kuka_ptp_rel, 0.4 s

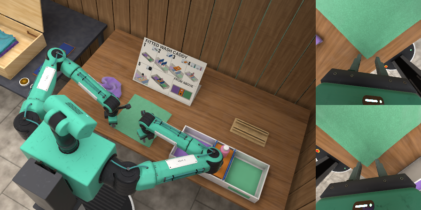R joints 76 47 -95 129 69 -86 30, 427 -174 50, 5 -4 -100, 81 -59 6, 43. L joints 91 24 -111 121 77 -75 44, 423 56 50, 4 4 -100, -82 -57 -6, 43. Torso joints 616. Base. Camera -264 -488 1562, 51 21 -84, 46 -89 6

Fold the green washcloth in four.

R: PTP_REL {A1 2.25, A2 0.44, A3 -2.92, A4 1.57, A5 -1.88, A6 2.50, A7 -20.69}
R: GRIP(46.8)
L: PTP_REL {A1 1.76, A2 -0.28, A3 -1.96, A4 1.73, A5 -2.25, A6 2.33, A7 -19.58}
L: GRIP(46.9)
